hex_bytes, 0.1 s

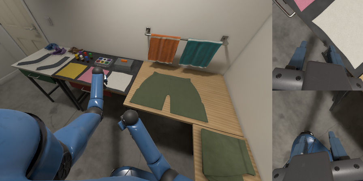R -76 675 304, -22 94 26, 77 0 64, 51. L -297 671 683, -14 91 40, 94 0 34, 51. Base. Head 15 48. Camera 1411, 0 74 67, 100 0 0

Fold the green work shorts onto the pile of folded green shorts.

80080080080080080075280080080080080080075A80382B7DF800800
